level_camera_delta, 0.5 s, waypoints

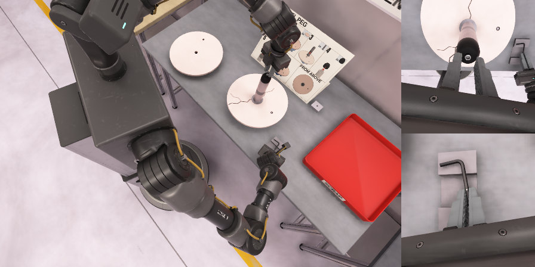R 316 1062 289, 36 83 43, 77 0 -64, 5. L 254 782 554, 0 100 0, 47 0 -88, 20. Base. Camera 1086, -3 94 34, 100 3 0

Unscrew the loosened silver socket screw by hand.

R500500500500500500523 L500516500500500500480 B500500500
